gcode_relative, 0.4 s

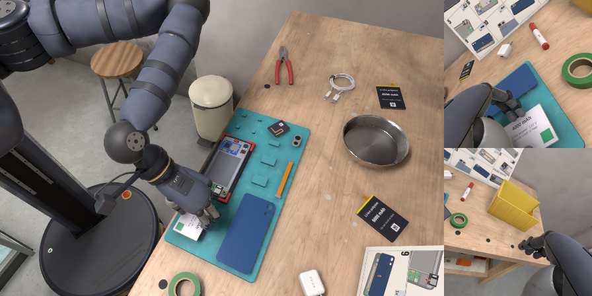R 374 13 280, 0 0 -100, 100 0 0, 96, tips 15 -12 123, 21 106 124, 4 106 125, -13 107 122, -28 104 102. L 479 289 43, 0 0 -100, -92 -40 0, 41, tips 15 -18 125, 24 -73 125, 6 -75 126, -10 -41 59, -21 -41 54. Base. Camera 700 217 616, -45 33 -83, 66 75 -6

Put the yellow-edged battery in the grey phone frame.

T2 G91 G1 X-29.4 Y71.0 Z6.1 A0.0 B0.0 C0.0 S26.5
T2 M100 (little) -0.6 -0.9 -1.8
